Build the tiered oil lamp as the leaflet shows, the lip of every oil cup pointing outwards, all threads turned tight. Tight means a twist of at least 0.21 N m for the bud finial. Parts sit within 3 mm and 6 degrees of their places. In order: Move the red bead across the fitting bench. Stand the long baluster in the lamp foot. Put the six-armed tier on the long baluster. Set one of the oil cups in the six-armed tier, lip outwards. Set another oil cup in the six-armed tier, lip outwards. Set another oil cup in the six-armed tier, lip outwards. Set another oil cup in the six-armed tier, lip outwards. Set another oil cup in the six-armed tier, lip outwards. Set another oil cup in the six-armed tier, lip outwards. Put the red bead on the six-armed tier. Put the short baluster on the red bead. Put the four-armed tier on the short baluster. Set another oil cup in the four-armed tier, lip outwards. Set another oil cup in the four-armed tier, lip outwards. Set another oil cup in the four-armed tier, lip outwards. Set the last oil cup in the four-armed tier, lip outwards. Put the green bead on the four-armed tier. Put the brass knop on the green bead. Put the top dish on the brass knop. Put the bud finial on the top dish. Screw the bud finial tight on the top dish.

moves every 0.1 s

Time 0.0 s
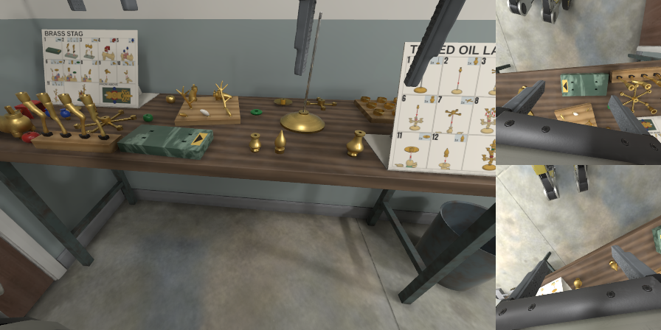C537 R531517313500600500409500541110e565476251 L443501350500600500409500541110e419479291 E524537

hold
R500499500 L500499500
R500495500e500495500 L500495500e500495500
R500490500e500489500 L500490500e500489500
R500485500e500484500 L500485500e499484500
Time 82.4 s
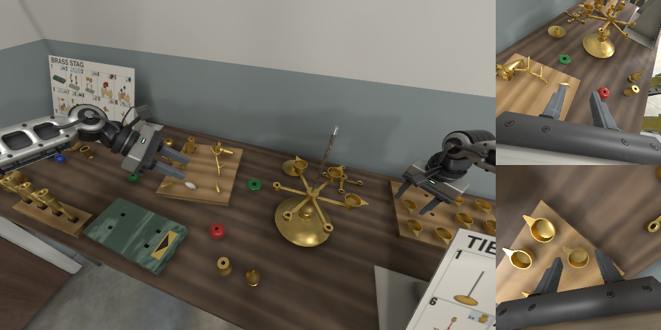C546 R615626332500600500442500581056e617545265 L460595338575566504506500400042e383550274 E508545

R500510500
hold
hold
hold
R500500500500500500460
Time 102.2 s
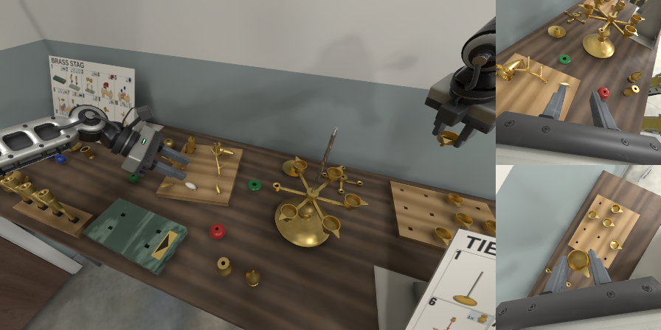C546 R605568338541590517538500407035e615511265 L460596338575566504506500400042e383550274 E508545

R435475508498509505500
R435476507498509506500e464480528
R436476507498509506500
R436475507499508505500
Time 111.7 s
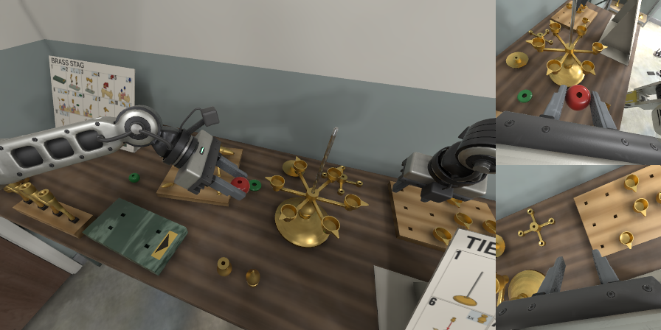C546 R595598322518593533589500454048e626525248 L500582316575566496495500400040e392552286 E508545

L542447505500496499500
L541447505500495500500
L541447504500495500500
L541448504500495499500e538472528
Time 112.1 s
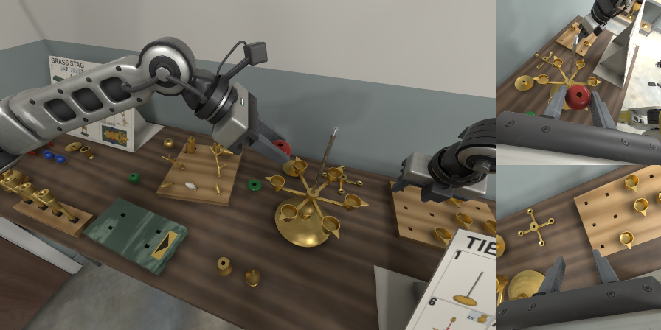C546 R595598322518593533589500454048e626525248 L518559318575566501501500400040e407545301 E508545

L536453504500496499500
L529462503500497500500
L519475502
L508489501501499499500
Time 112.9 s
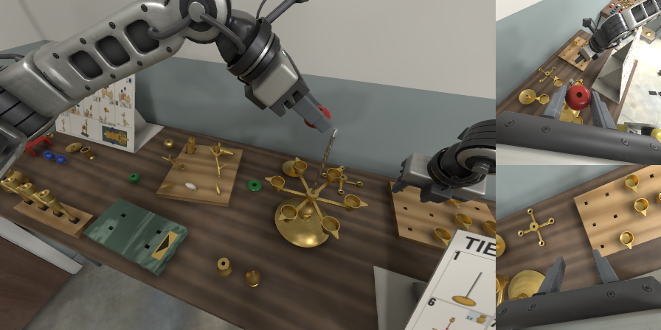C546 R595598322517593533589500454048e626525248 L530545320575565505506501400040e421535309 E508545

L526506511
L528509511
L521510508
L511512504
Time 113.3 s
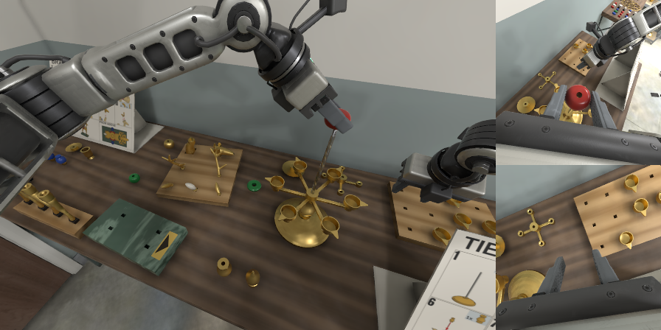C546 R595598322517593533589500454048e626525248 L540549324575566504505501400040e431536311 E508545

L503516501
L500526500
L500535500
L499545500
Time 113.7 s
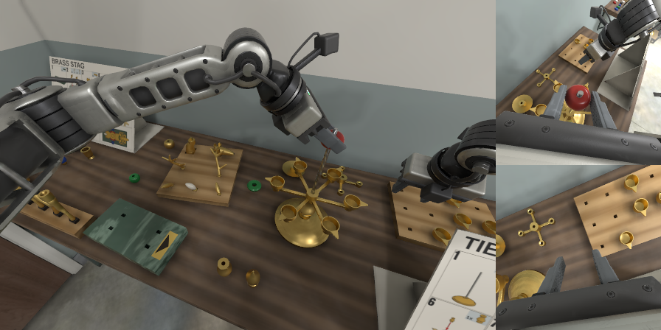C546 R595598322517593533589500454048e626525248 L541563324575566505505501400040e430542311 E508545

L499550500
L500553500
L500552500
L499547500
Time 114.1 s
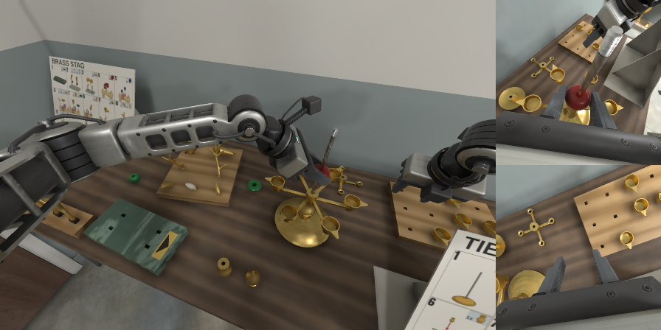C546 R595598322517593533589500454048e626525248 L541586324575565504505501400040e429554307 E508545

L499541500
L499530500
L500519500
L500508500
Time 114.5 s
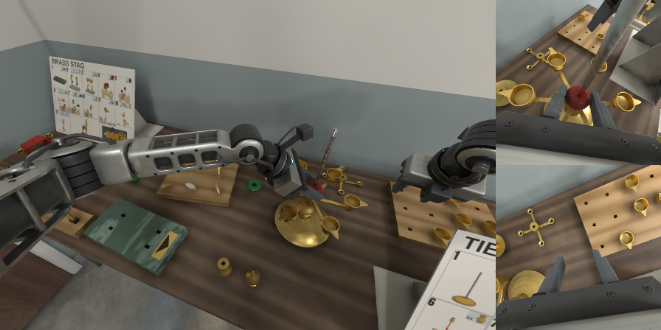C546 R595598322517593533589500454048e626525248 L541597324576565505505501400040e429561305 E508545

hold
hold
L500502500500500501516
hold
hold
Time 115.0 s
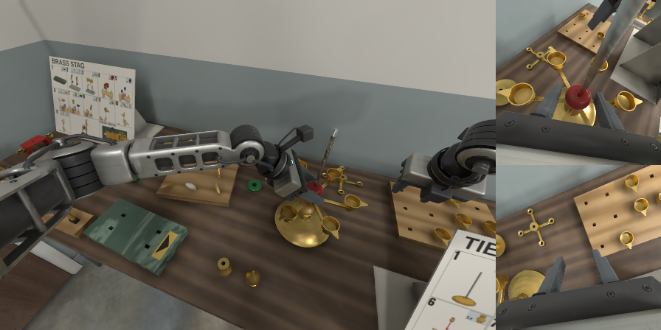C546 R595598322517593533589500454048e626525248 L541598324575566505505501400056e429561305 E508545

L500499500
L493493499e492494501
L481484499e480489500
R500500500 L470479496499502499500e470487496
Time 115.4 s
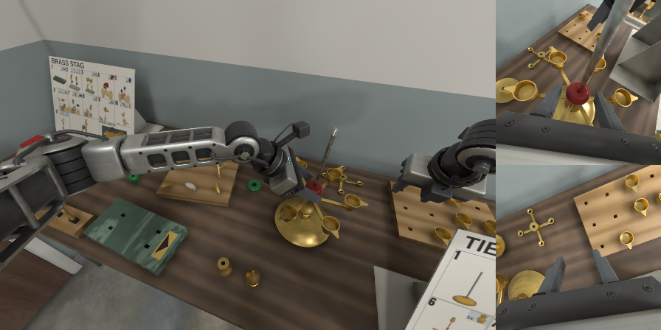C546 R595598322517593533589500454048e626525248 L537594324575566505506501400056e425558305 E508545

L464480490499506499500
L458487481500512499500
L451495472500519498500
L446501466499523498500
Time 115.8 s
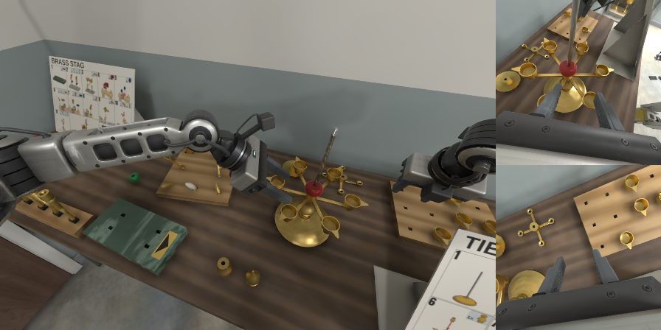C546 R595598322517593533589500454048e626525248 L519588316576564492489501401056e408555298 E508545

L445504464499524498500
L446511465499524498500
L449522468498523498500
L456534472498520498500
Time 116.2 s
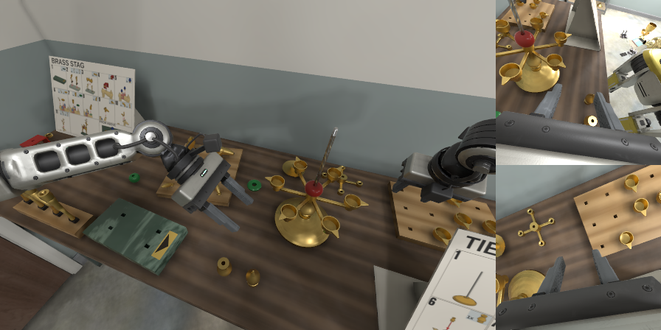C546 R595598322517593533589500454048e626525248 L495593301570562466456500410056e393555286 E508545

L464545477499516498500
L474547483499511499500
L484540490499507500500
L491527495500504500500
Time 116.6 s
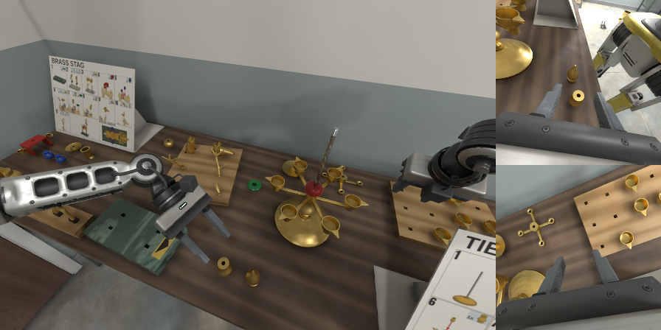C546 R595598322517593533589500454048e626525248 L484611294565560453441500419056e391560280 E508545

L496512498
L499503499
hold
hold
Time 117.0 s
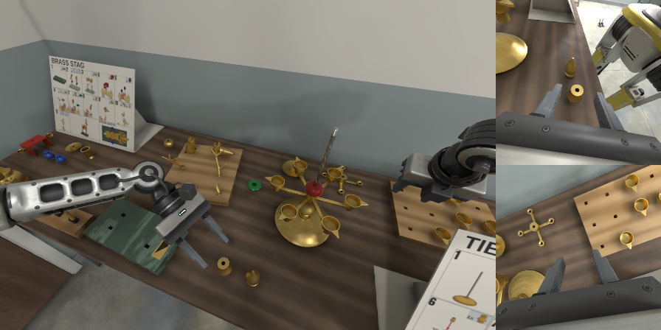C546 R595598322517593533589500454048e626525248 L483615293564560452440500420056e391562279 E508545

L505514497
L510527493
L511529492
L509524493
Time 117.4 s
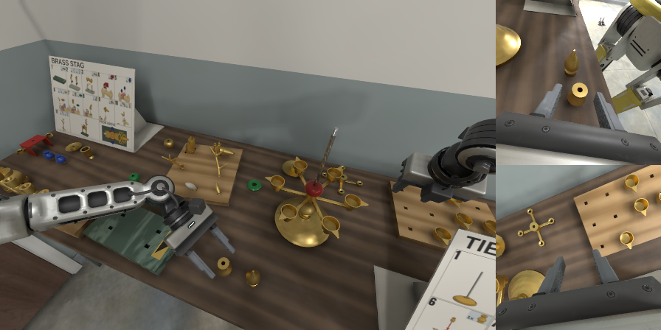C546 R595598322517593533589500454048e626525248 L487625290564560452440500420056e394566280 E508545

L507519494
L506515496
L503509498
L501503499
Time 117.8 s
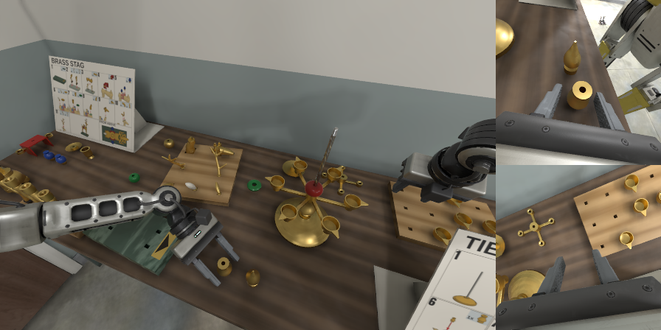C546 R595598322517593533589500454048e626525248 L488630289564560452440500420056e397570280 E508545

hold
hold
L500500500500500500460
L500500500500500500460
L500500500500500500460
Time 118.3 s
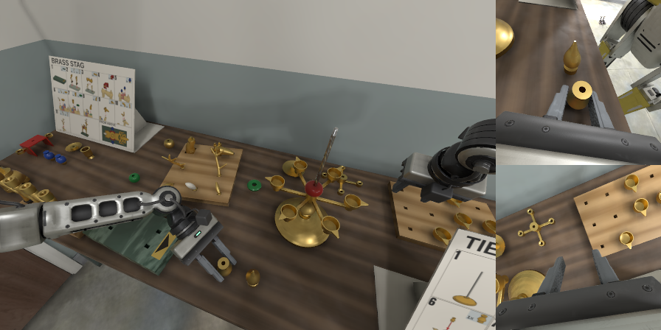C546 R595598322517593533589500454048e626525248 L489630289564560452440500420035e397570280 E508545

L500499500500500500490
L500491500500500500490
L501477500500500500490e494488504
L501464501
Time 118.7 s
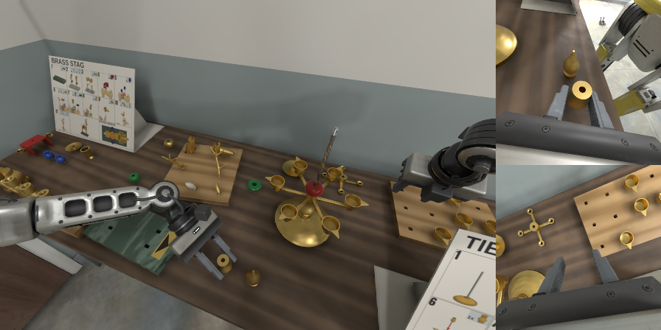C546 R595598322517593533589500454048e626525248 L489623289564560452440500420035e395567280 E508545

L500457501
L504451504
L512447512
L519447519
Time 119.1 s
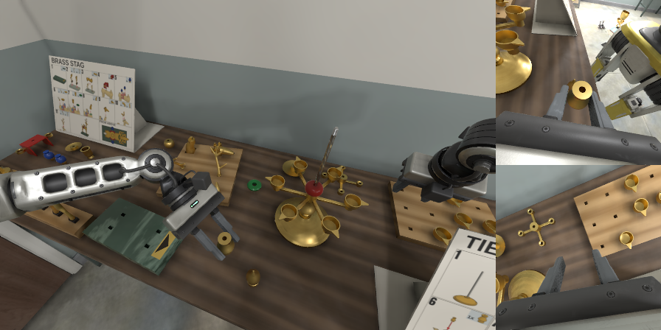C546 R595598322517593533589500454048e626525248 L492602292564561452440500420035e393560283 E508545

L525450524
L528452527
L529453528e529485530
L529453528e531482529
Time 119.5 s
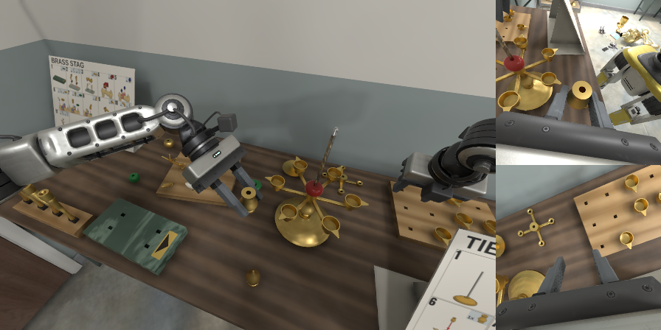C546 R595598322518593533589500454048e626525248 L504581304564560452440500420035e404555295 E508545

L529454529e533481527
L529454529
L530454529
L530454528
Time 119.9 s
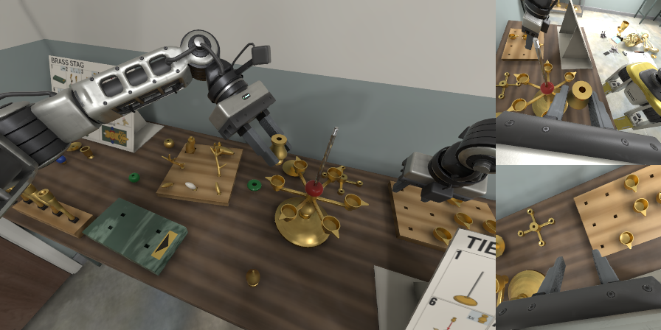C546 R595598322518593533589500454048e626525248 L517560317564560452440500420035e419546307 E508545

L529455528
L526461525
L520468520
L513479513
